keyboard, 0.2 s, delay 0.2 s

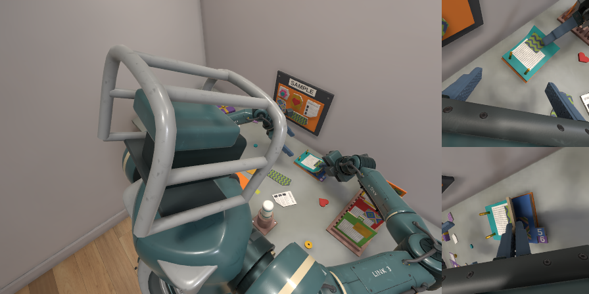R 390 726 544, -14 79 59, 54 56 -63, 4. L 273 690 646, 68 71 -18, -25 0 -97, 110. Base. Camera 774, -3 73 68, 100 4 0

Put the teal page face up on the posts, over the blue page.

R> d2 r1 s2 z30
